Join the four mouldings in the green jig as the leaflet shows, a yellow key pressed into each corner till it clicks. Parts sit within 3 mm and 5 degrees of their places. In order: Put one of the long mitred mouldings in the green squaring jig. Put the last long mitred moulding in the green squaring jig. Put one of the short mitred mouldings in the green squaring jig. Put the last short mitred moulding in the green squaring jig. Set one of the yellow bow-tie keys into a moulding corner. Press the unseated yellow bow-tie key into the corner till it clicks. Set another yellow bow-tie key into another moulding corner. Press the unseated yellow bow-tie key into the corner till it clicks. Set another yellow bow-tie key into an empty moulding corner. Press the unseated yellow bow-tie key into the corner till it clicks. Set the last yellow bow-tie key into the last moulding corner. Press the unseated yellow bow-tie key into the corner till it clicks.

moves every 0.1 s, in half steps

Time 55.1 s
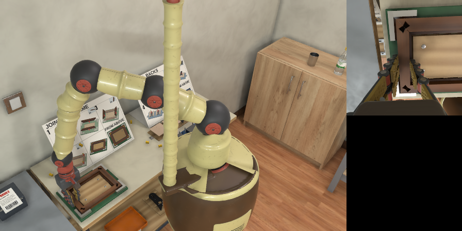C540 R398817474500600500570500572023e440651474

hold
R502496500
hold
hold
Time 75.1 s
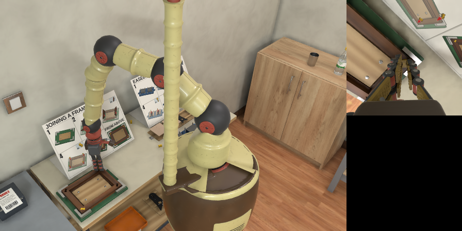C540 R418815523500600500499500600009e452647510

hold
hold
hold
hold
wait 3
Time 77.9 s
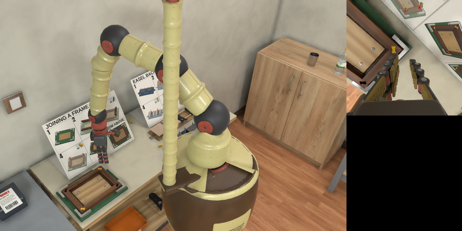C540 R426805531499600500495500600024e460638515

R620496570500484500500
R618500571500482498500
R618498571500482498500
R620498568502482500500
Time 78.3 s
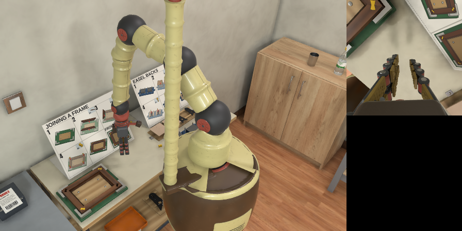C540 R450805546500600499483501599024e472635530

R620496570502482500500
R622498568500480500500
R618498573500480500500
R616504569502482498500
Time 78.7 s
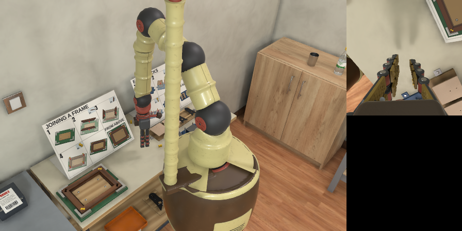C540 R474805561499600499470500595024e489634544

R602514559502488498500
R581526547502492498500
R552534529
R527536516500498500500
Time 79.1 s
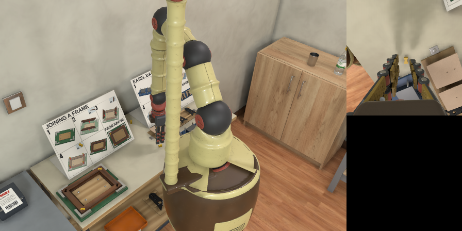C540 R491810571500600500464500593024e501638554

R509522506
hold
R502498500502500500500
hold
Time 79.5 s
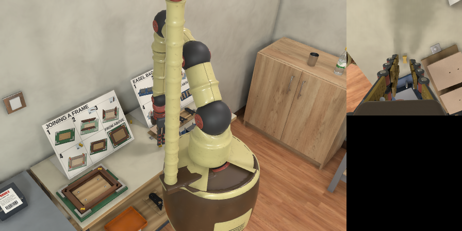C540 R492813572500600500463500593024e501641556

hold
R502514502
R503528504
R504534501
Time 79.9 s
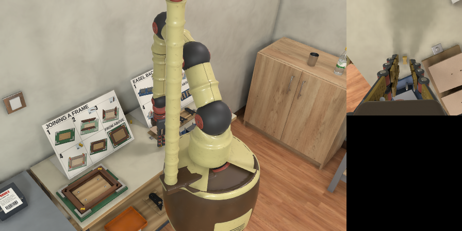C540 R492817573500600500463500593024e501644558

R504526499
hold
R502502498
hold
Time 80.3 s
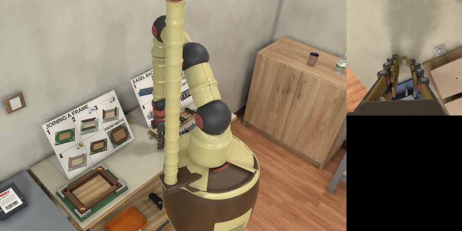C540 R492820573500600500463500593024e500648559

hold
R504498499500500500476
hold
hold
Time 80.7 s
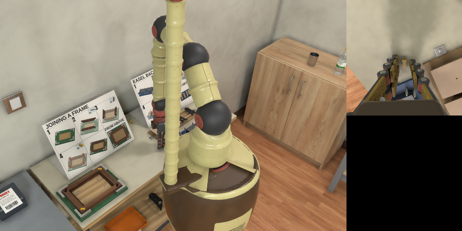C540 R492821573500600500463500593024e500648559

hold
hold
hold
hold
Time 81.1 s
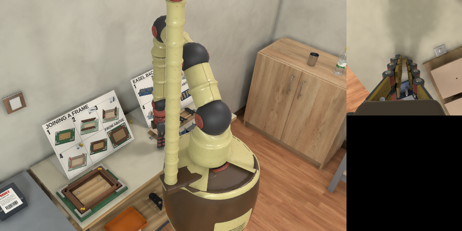C540 R492821573500600500463500593010e500648559

R502496500
hold
hold
R502494498
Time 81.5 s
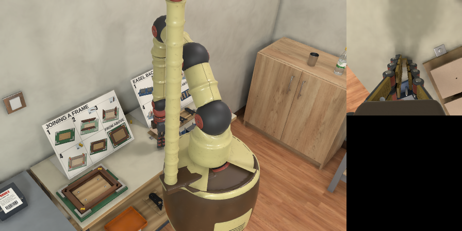C540 R492820573500600500463500593009e500648559

R502478498
R502456498
R496430490500504500500
R486418476500514500500
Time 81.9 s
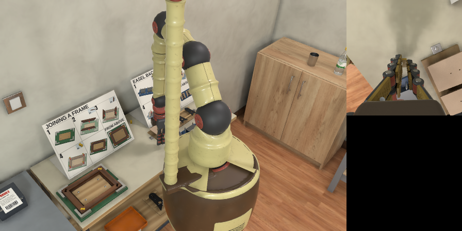C540 R492813572500600500464500593009e501641556

R464434443500538500500
R444462414500560500500
R436486400500576500500
R433496398498582500500
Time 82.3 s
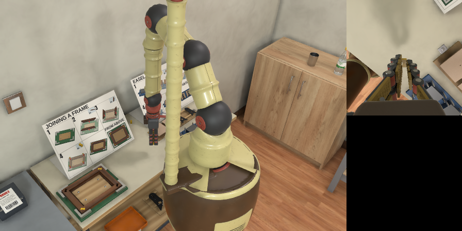C540 R482804557500600501500499600009e492631544

R436500400498584498500
R436498402498584498500
R434496404500584500500
R432494402500584502500
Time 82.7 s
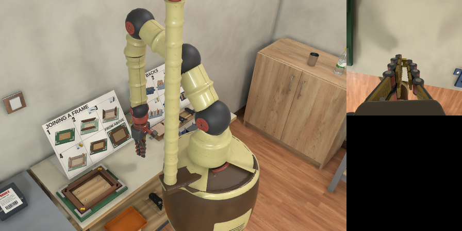C540 R469804537501600501556499583009e476631530

R434496400498584502500
R434496400498586502500
R434498402498586502500
R434500404498582502500
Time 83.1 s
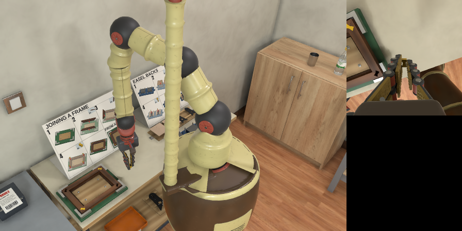C540 R455804516500600501593499537009e465631511

R439506409498566502500
R447514418498548500500
R463522441498526500500
R480528465498512502500
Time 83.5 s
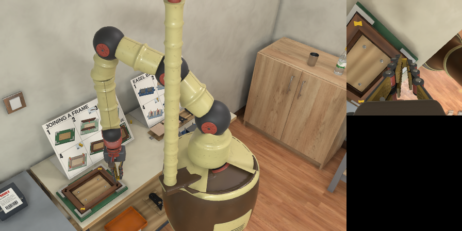C540 R444807500501600501600499503009e454634497

R494518487
R503504495
hold
hold
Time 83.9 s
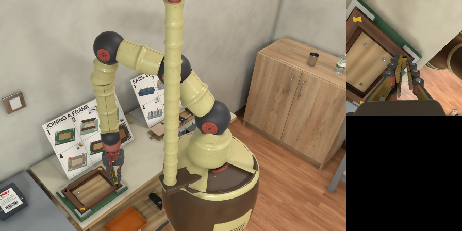C540 R443809499500600500600500501009e455636496

hold
R504500497
R506500497
R506502497
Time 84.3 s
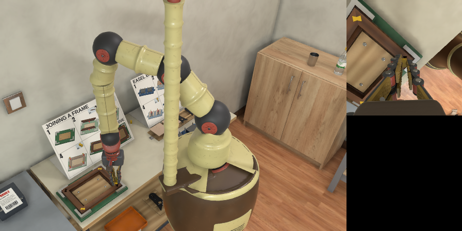C540 R443810498500600500600500501009e455637495

hold
hold
hold
R506504497
R508508497
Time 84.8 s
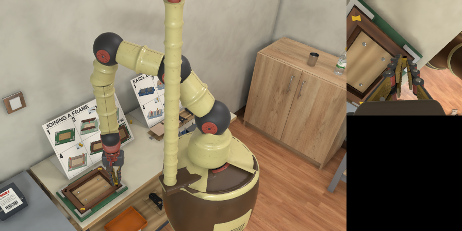C540 R443810498500600500600500501009e455637495

R506510497
R506510497
R504510499
R506510499
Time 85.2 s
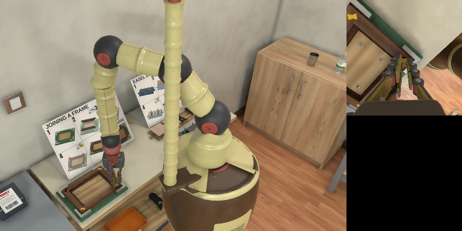C540 R443813498500600500600500501009e455640495

R502508500
R504508497
R504504499
hold
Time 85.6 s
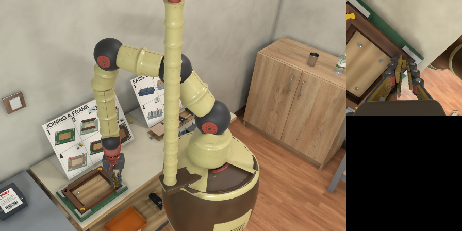C540 R443815498500600500600500501009e455642495

hold
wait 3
R506496499
hold
hold
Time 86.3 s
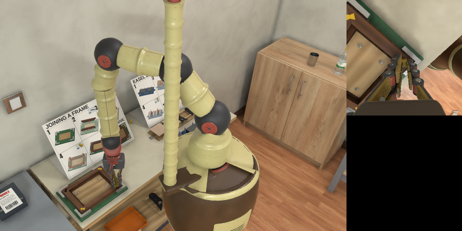C540 R443815498500600500600500501009e456642495

hold
R504498499500500500510
R504498499500500500506
hold
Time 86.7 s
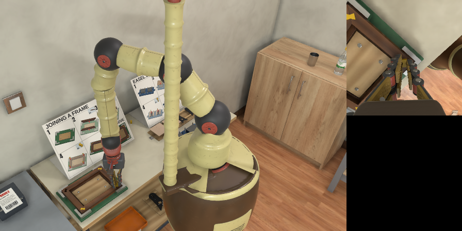C540 R443815498500600500600500501009e455642495

hold
hold
hold
R504496497
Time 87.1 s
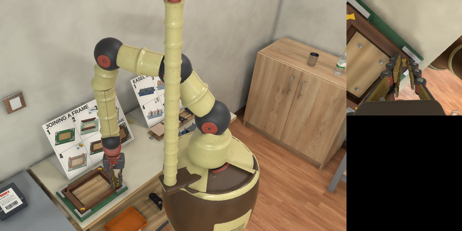C540 R443815498500600500600500501015e455642495

R504490497
R506486499
R516488501
R527494501
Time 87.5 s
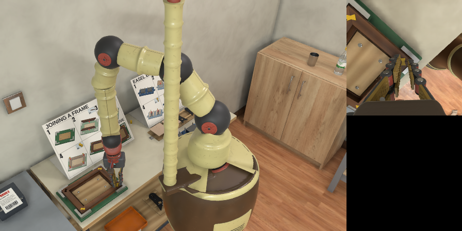C540 R445813498500600500600500501015e456640495

R524504500
R514510500
R508514499
R506514497
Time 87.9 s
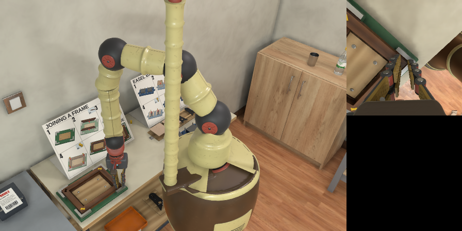C540 R447815499500600500600500501015e459642496

R508512497
R511516496
hold
hold
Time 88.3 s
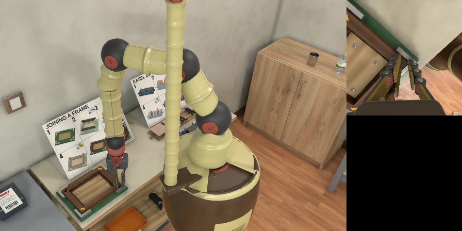C540 R447815499498600500600502501015e460643495

hold
R510496496499500496510
R512474500
R511446516
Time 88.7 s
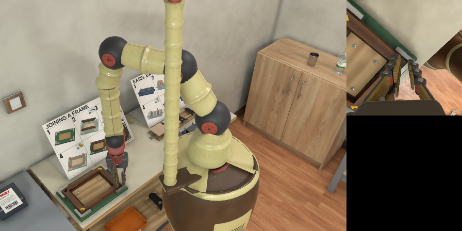C540 R447812499500600500600500501018e459641496

R515428538
R524446577
R531476606
R529498598
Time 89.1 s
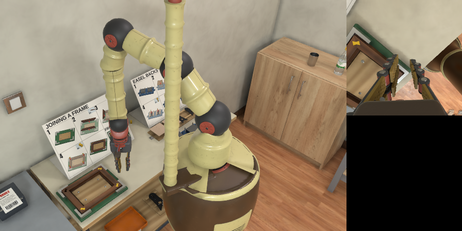C540 R451803516500600500600500501025e462630509

R523504571
R519502549
R518500544
R518500546
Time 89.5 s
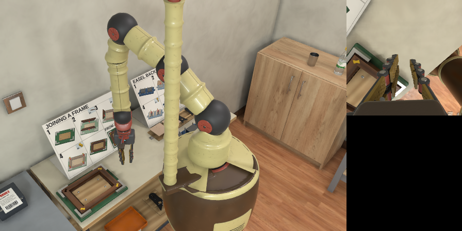C540 R453804527500600500600500502025e464630520

R519502537
R517502525500500500500
R513502516
R511502514
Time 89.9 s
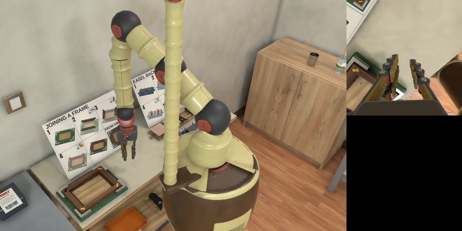C540 R455804533500600499600500502025e466631526

R509500515
R511500516
R511498516
R511500516
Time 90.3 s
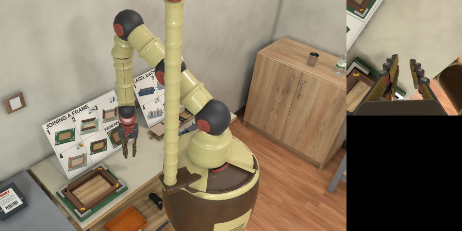C540 R455804537499600500600501502025e468631529

R511500516
R509500515
R509500515
R511500514
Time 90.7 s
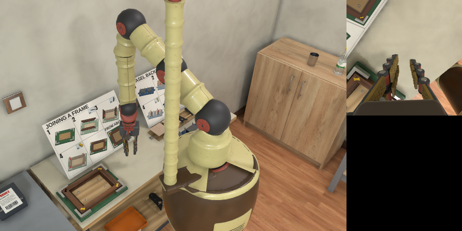C540 R456804541499600499600501502025e469631532

R511500514
R511498514
R513500538504500497500
R519500576506496499500
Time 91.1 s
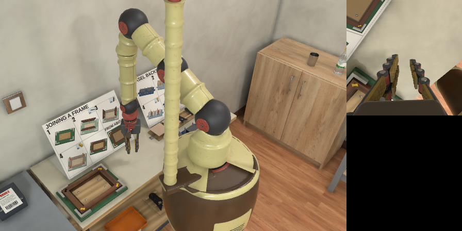C540 R458805548500600501600500502025e471632535

R527500609510494498500
R530498625512492500500
R529498631516490499500
R528498633518488499500
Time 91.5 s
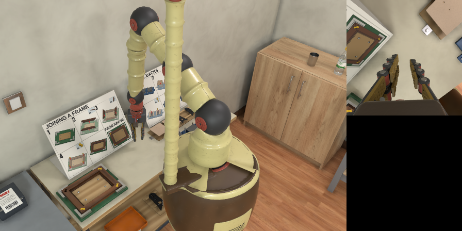C540 R464805573500600509600499508025e480634546

R522498636518488499500
R506498639514490500500
R485500635510494498500
R455502626
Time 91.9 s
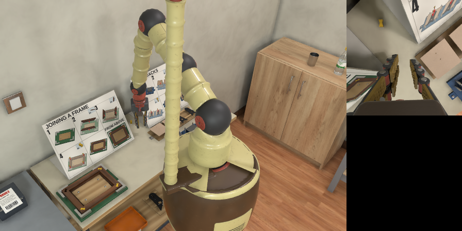C540 R463806600500599516599498513025e487640555

R434508611
R428516590
R439524568
R455528544
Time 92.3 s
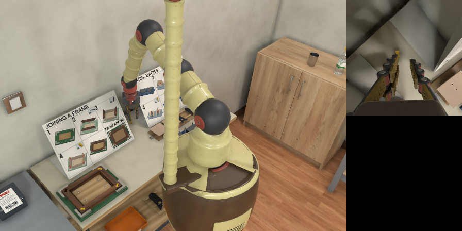C540 R450811618501599516599497513025e484653559

R474526527
R490514510
hold
hold
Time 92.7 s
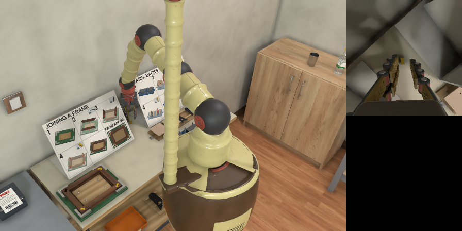C540 R447814620501599517599497513025e482658560

hold
hold
hold
R500498500
hold
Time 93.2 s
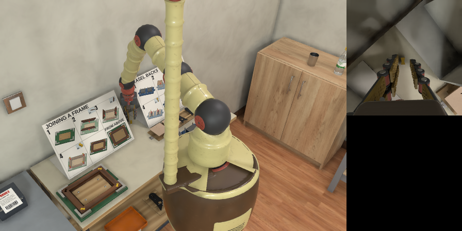C540 R447814620500599517599497514025e482658560

R500496498
hold
hold
R504498499
R502512500
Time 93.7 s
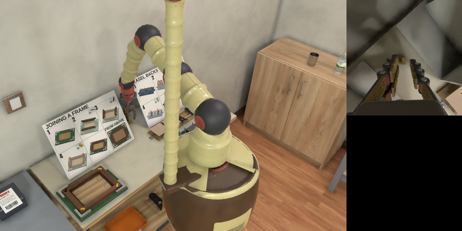C540 R447814620500599517599497514025e482659560

R498528500
R498534500
R500526500
R502510500
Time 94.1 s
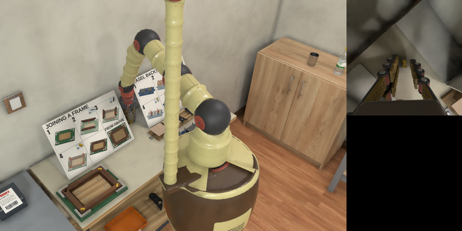C540 R446820621501599517599497514025e481664561

hold
hold
hold
R502498500500500500475
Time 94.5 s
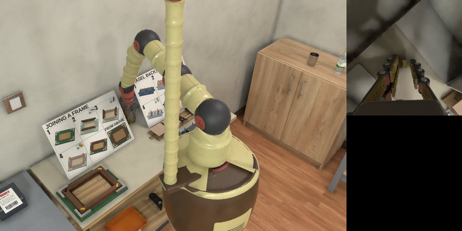C540 R446820621500599517599497514025e481665561

R502498500
hold
hold
hold
hold
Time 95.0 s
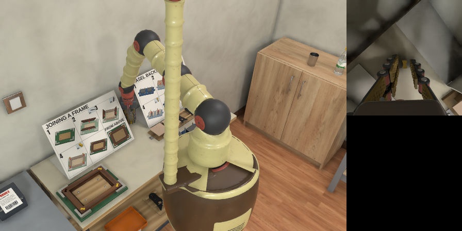C540 R446821621500599517599497514025e481665561

hold
hold
hold
hold
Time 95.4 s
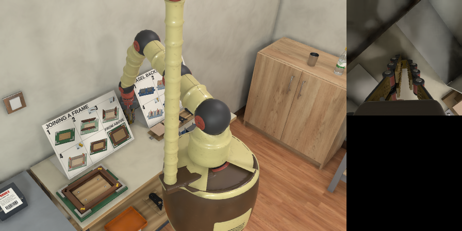C540 R446821621500599517599497514011e481665561

hold
hold
hold
hold
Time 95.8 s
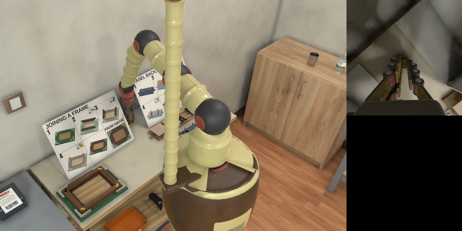C540 R446821621500599517599497514010e481665561

R504492497
R505476495
R507454493
R512426488
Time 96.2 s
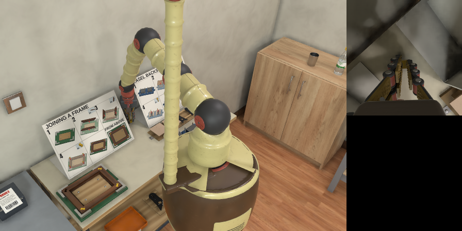C540 R447817620500599517599497513009e482661560

R524412475
R550426449500500500500
R575454420
R587480404
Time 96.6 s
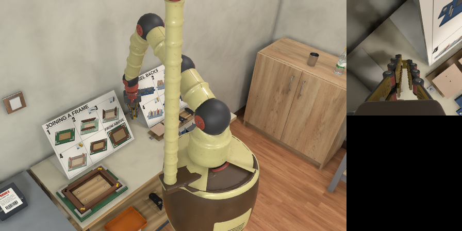C540 R455803611500598518599498514009e486643556

R584492402
R560498404
R531500409
R509498413
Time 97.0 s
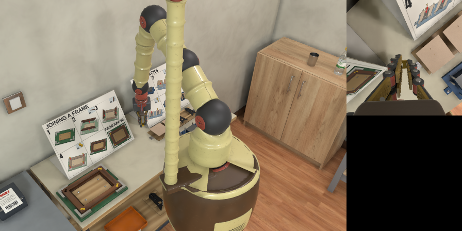C540 R467802592500598517599498514009e488635552

R487500405
R455498394
R431500386500502500500e427504434
R417502387500504500500e419506431
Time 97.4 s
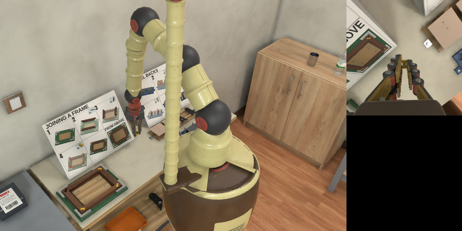C540 R458802572501598518599497513009e479633539

R412502392498506502500
R412500394498506502500
R412498394498506502500
R414500393498506500500
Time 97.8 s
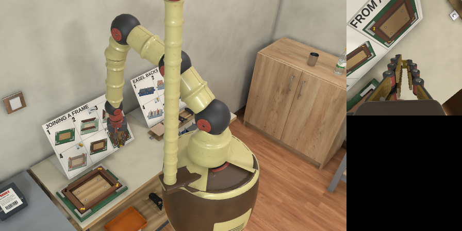C540 R439802550501598518600497509009e464633523

R412500394498506500500
R410500394498506502500
R410498394498506502500
R411498396498506502500
